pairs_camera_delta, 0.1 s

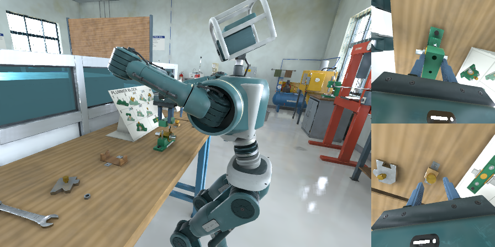R -63 -58 1246, -7 95 31, -95 3 -31, 49. L -107 -19 896, -7 96 28, -94 -16 31, 40. Base. Camera 412, 6 -95 -31

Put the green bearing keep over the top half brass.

R: position x=+0 y=+0 z=-1 | L: position x=+1 y=+2 z=+8 rotation rx=+1.0 ry=+0.5 rz=+0.0 grip=-10
